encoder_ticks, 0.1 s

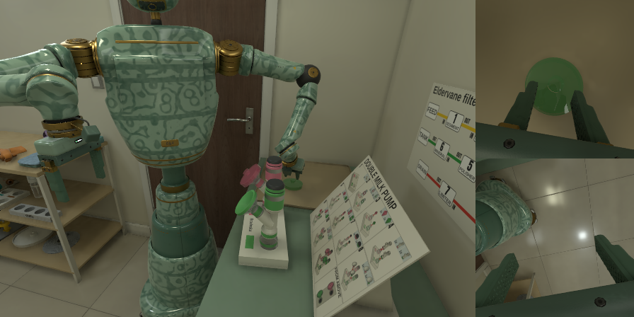R joints 78 46 -81 111 118 -113 40, 419 -197 1090, -1 1 -100, 87 -50 -1, 94. L joints 57 76 -118 109 81 -86 32, 130 500 868, -42 39 -82, 70 71 -1, 42. Torso joints 465. Base. Camera 976 12 1366, -88 25 -40, 27 96 0
2935,2569,1131,3308,3387,768,2509,94,2702,2918,702,3284,2965,1069,2407,42,465,0,0,2048

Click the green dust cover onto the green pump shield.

2935,2569,1131,3308,3387,767,2509,94,2679,2906,698,3254,2937,1111,2397,42,465,0,0,2048
